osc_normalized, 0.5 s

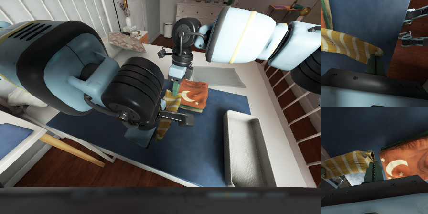R 539 -61 918, -16 7 -98, 89 -41 -17, 3. L 358 24 919, 15 -5 -99, -90 40 -16, 4. Base. Head 0 52. Camera 212 0 1232, 62 0 -78, 0 -100 0

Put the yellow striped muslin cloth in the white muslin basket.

[0.000, 0.000, 0.000, 0.000, 0.000, 0.000, 0.91, 0.000, 0.000, 0.000, 0.000, 0.000, 0.000, 0.90, -0.022, -0.065, -0.041, 0.000, 0.000]
